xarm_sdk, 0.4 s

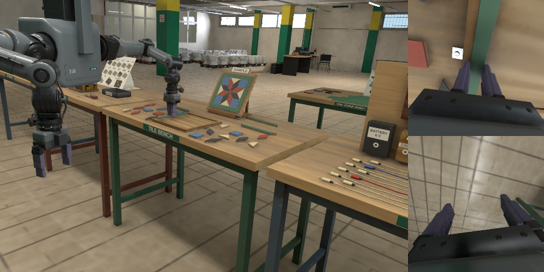R 333 -450 55, 0 0 -100, 0 100 0, 94. L 305 452 30, 0 0 -100, 91 -41 0, 26. Base. Camera 1061 -1151 460, -31 90 -30, 94 34 5
right.set_servo_cartesian([332.5, -450.4, 55.4, -180.0, 0.0, 180.0])
right.set_gripper_position(850)
left.set_servo_cartesian([304.9, 451.6, 30.0, 179.9, 0.2, 65.5])
left.set_gripper_position(231)
base.move(0.0, 0.0, 0.0)

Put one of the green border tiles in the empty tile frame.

right.set_servo_cartesian([332.2, -450.1, 55.2, -180.0, 0.0, 180.0])
left.set_servo_cartesian([303.9, 452.5, 28.4, 180.3, 0.1, 65.5])
left.set_gripper_position(0)
